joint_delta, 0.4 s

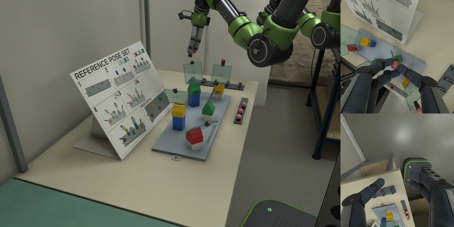R joints 41 -4 120 30 -90 142, 397 -413 181, -4 10 -99, -99 -10 3, 54, tips 0 -36 145, 12 35 146, -12 35 146. L joints -24 14 109 2 -95 146, 527 64 239, 3 35 -94, 59 -76 -26, 0, tips 0 9 143, 12 -16 147, -12 0 142. Torso joints 769. Base. Camera -49 1041 550, 51 -72 -47, -82 -57 0

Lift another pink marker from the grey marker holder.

R500500500500500500501t500500500i500501500m500501500 L500507503500490501500t500495498i500511496m500497502 B500500500
